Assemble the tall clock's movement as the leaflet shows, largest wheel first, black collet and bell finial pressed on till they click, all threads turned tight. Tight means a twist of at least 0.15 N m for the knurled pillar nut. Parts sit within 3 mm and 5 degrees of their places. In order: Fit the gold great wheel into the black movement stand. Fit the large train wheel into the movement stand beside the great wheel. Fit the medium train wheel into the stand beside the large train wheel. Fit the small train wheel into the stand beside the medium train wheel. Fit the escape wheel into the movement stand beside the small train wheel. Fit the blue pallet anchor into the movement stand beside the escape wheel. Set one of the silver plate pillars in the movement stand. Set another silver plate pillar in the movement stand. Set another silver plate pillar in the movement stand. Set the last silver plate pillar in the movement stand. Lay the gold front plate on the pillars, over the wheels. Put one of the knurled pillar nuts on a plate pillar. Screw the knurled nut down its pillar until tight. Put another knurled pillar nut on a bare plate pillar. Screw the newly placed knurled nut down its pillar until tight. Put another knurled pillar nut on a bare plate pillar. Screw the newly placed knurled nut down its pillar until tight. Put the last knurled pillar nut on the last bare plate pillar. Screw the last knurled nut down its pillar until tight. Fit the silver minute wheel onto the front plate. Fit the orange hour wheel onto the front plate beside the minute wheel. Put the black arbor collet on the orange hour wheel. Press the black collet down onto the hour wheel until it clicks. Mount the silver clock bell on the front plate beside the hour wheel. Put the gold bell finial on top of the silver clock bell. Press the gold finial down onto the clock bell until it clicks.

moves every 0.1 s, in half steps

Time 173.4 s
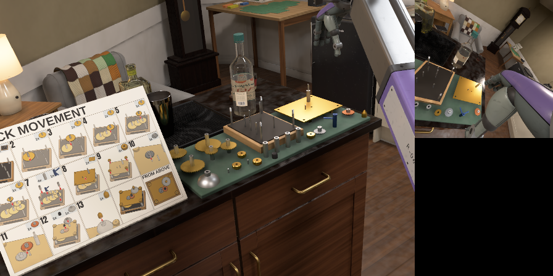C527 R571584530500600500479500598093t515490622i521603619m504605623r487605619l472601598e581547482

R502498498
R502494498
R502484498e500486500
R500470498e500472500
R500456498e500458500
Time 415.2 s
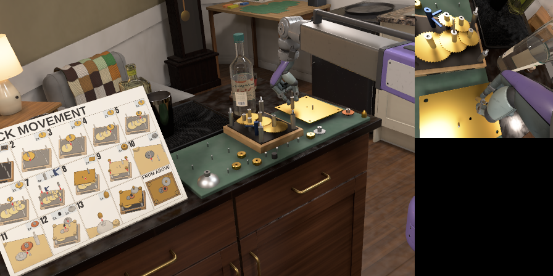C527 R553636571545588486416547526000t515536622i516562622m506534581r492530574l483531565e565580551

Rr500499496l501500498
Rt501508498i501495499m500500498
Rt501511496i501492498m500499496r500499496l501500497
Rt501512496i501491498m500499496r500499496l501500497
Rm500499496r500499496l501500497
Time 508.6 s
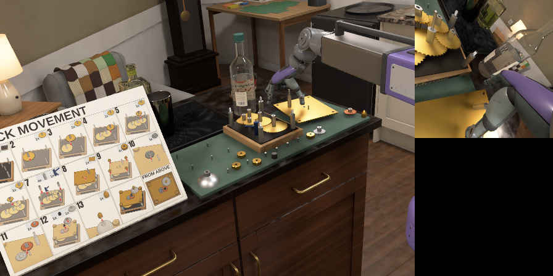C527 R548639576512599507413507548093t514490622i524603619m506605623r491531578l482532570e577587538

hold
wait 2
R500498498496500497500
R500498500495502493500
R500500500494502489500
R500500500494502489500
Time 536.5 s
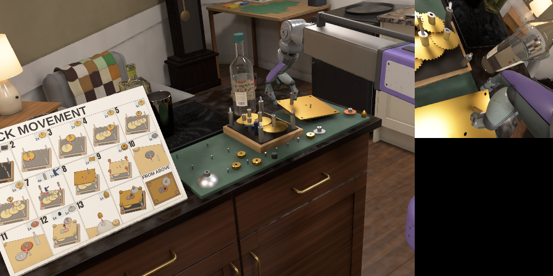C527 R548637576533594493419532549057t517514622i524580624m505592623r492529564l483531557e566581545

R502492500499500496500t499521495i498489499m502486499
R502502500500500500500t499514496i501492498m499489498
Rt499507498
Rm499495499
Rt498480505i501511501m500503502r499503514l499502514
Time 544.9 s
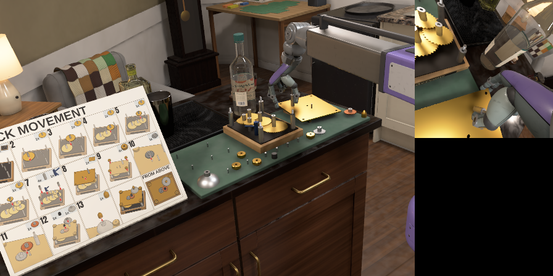C527 R550641578527595485419531549056t515516622i525583623m505590623r492529564l483531557e570584551

R500486498499500496500
R500488498
hold
R502490498
hold
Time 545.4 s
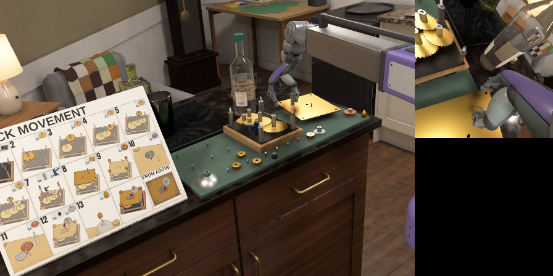C527 R550639578528595485419532549056t515516622i525583623m505590623r492529564l483531557e570583551

hold
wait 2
R502494498496498497500
R500494498
R501492496498496498500
R499492494499494496500
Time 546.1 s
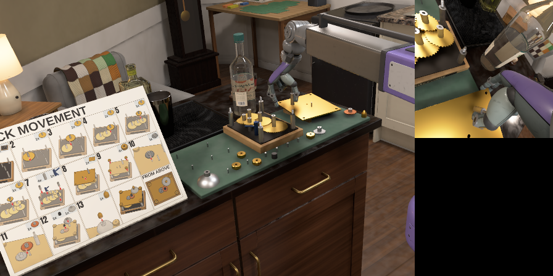C527 R550639578528595485418532548056t515516622i525583623m505590623r492529564l483531557e570583551

R497492491499492496500
R495486491499490496500
R496486489499490496500
R498488489497488495500t502525494i496483499m502477496
R498492489497488495500
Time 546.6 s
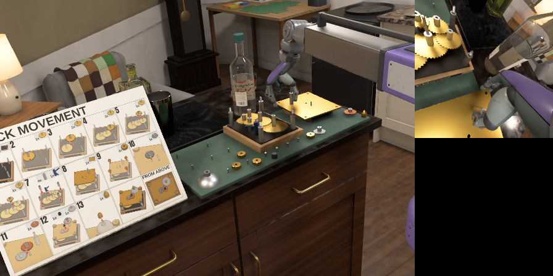C527 R548638576530594487415533541056t515516622i525583623m505590623r492529564l483531557e568582550

R496492489499488496500
R496492489498488498500
R498492489498490498500
R499492492498492498500
R499492494499494496500
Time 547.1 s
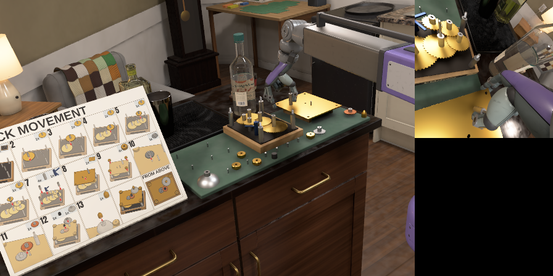C527 R547638574531594490411533533056t515516622i525583623m505590623r492529564l483531557e567582550

R499492494499496496500
hold
R501492496498498498500
hold
hold
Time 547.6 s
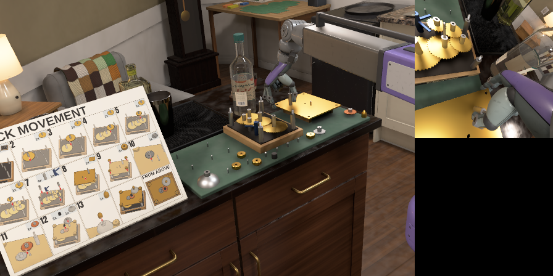C527 R547638573532594491411533530056t515516622i525583623m505590623r492529564l483531557e567582549

hold
hold
R502492498
R502488498
R502484498
R500480498
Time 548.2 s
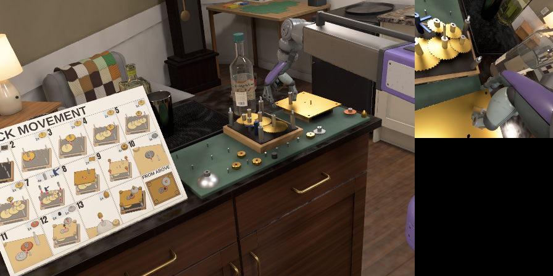C527 R547637573532594491411533530056t515516622i525583623m505590623r492529564l483531557e567581549

R498476498
R497472495
R493466491
R490462488
R484458485
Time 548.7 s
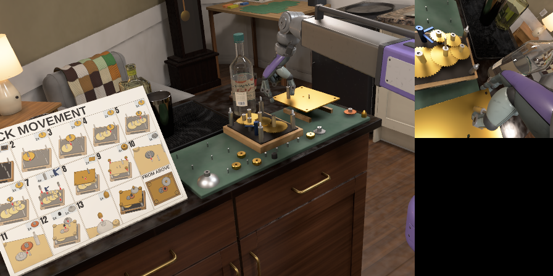C527 R545631572532594491411533530056t515516622i525583623m505590623r492529564l483531557e566576548

R479458482
R475456480
R472456475
R468458472
R462462469
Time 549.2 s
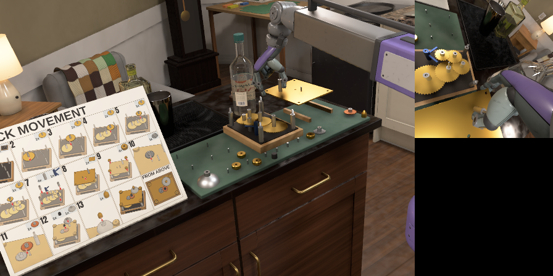C527 R537622566532594491411533530056t515516622i525583623m505590623r492529564l483531557e560568544

R460464469
R459468467t501525494i495483499m503477496
R457472465500500498500
R458478463
R456482462
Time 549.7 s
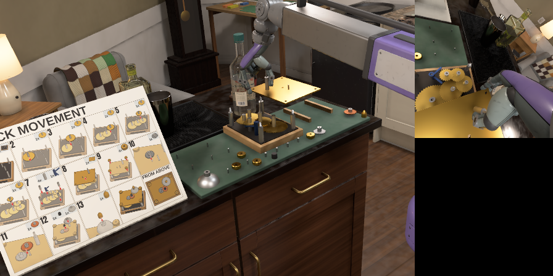C527 R526616558531595491410533531056t514516622i524584623m506591623r492529564l483531557e550563536

R457486465
R457490467
R459492467
R461492467
R466492470
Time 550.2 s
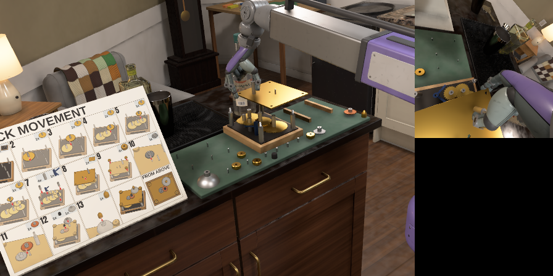C527 R515616550531595491410533531056t514516622i524584623m506591623r492529564l483531557e541563529

R468494472
R473494477
R477494480
R482496485
R488496488
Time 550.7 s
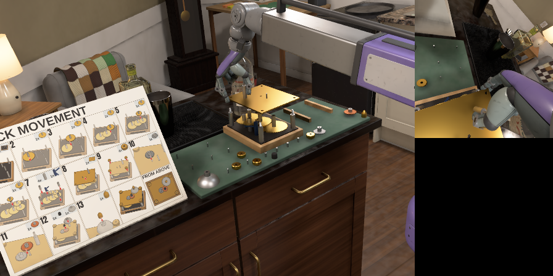C527 R509616545531595491410533530056t514516622i524584623m506591623r492529564l483531557e535563524

R491496490
R495494493
R497494495
hold
hold
